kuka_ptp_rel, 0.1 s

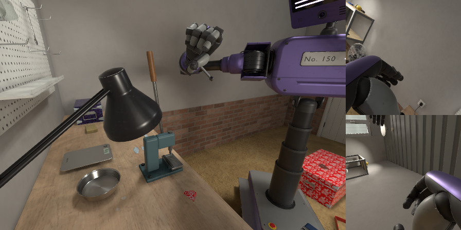R joints 104 114 -96 136 -33 -9 87, 648 -618 474, 94 -11 -33, 34 56 76, 28, tips 28 43 198, 29 119 198, 11 76 130, -17 70 116, -37 68 105. L joints 81 28 -38 120 -130 78 -69, 726 2 659, 24 -90 -35, -97 -23 -8, 168, tips 26 18 216, 37 -182 218, 7 -183 219, -22 -184 213, -49 -181 180. Torso joints 503. Camera 1214 -529 459, -90 -29 -32, -30 95 -1

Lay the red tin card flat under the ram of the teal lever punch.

R: PTP_REL {A1 2.70, A2 -0.50, A3 -2.85, A4 -0.12, A5 -4.53, A6 1.96, A7 -2.92}
R: GRIP(27.8)
R: SET_thumb({thumb_x -0.6, thumb_y -2.8, thumb_z 1.0})
R: SET_index({index_x -1.0, index_y 3.0, index_z 0.0})
R: SET_ring({ring_x -1.0, ring_y 0.0, ring_z 1.0})
